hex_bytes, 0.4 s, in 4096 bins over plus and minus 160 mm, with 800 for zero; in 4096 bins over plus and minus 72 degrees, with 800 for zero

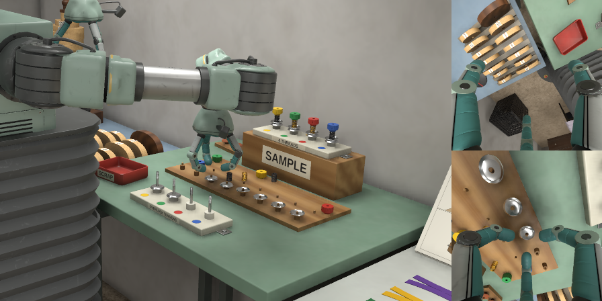R -12 517 1505, 0 100 0, -97 0 23, 43, tips 0 -30 133, 26 15 132, -25 14 132. L -344 299 1702, 0 100 0, 67 0 -75, 142, tips 0 82 147, 71 -41 147, -71 -41 147. Base. Camera 559, 1 30 95, 100 -4 0

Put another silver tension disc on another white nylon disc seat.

7FD7F789C800800800B2B800800800800800800800800800800800800800800800000800800800800800800800800800800800800
